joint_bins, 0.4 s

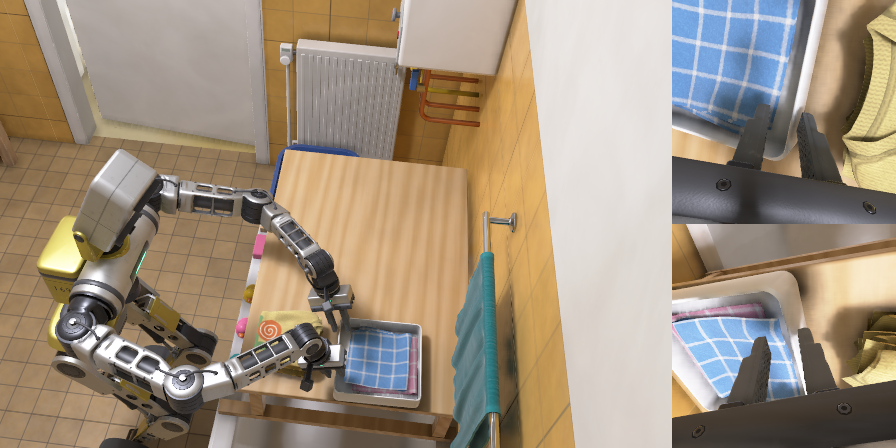R joints 93 21 -93 62 -95 69 127, 637 -107 891, 34 13 -93, -93 -7 -35, 26. L joints 79 14 -70 63 -111 73 -43, 627 29 891, 36 -29 -89, -93 -7 -36, 26. Torso joints 322. Base. Camera 720 -892 2484, -8 62 -78, 98 18 4

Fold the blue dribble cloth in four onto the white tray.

125 128 127 128 126 125 129 61 126 126 126 124 128 127 127 61 128 128 128 128
